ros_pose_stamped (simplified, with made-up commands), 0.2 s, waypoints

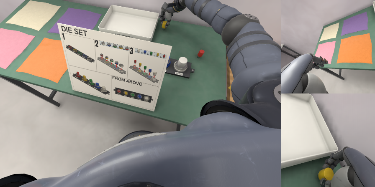R 725 -402 45, 0 0 -100, 99 11 0, 22, tips 15 28 124, 24 63 125, 6 66 125, -9 40 59, -21 40 54. L 455 435 333, 0 0 -100, -100 0 0, 96, tips 15 12 123, 21 -106 124, 4 -106 125, -13 -107 122, -28 -104 102. Base. Head -20 66. Camera 106 -20 575, 38 -14 -91, -34 -94 0
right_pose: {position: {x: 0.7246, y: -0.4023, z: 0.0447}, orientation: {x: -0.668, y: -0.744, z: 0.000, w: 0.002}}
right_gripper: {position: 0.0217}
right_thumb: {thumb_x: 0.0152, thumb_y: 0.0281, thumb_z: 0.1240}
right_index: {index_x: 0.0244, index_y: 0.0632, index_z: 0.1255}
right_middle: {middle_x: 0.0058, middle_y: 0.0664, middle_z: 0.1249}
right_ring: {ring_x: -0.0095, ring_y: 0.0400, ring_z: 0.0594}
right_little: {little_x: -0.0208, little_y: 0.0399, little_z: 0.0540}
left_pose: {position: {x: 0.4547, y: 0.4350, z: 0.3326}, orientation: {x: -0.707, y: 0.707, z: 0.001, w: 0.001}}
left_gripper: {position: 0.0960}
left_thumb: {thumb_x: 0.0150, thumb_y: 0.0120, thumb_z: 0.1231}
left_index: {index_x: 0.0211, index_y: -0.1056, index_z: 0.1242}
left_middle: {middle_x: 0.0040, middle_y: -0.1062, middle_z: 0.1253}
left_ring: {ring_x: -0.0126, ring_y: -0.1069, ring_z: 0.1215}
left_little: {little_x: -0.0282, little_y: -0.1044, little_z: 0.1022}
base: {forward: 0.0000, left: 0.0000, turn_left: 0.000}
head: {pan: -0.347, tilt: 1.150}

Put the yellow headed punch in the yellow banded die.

right_pose: {position: {x: 0.7246, y: -0.4025, z: 0.0541}, orientation: {x: -0.668, y: -0.744, z: 0.000, w: 0.001}}
right_gripper: {position: 0.0071}
right_thumb: {thumb_x: 0.0172, thumb_y: 0.0466, thumb_z: 0.1185}
right_index: {index_x: 0.0225, index_y: 0.0535, index_z: 0.1226}
right_middle: {middle_x: 0.0058, middle_y: 0.0580, middle_z: 0.1219}
right_ring: {ring_x: -0.0095, ring_y: 0.0405, ring_z: 0.0576}
right_little: {little_x: -0.0208, little_y: 0.0404, little_z: 0.0520}
left_pose: {position: {x: 0.4542, y: 0.4350, z: 0.3327}, orientation: {x: -0.707, y: 0.707, z: 0.001, w: 0.001}}
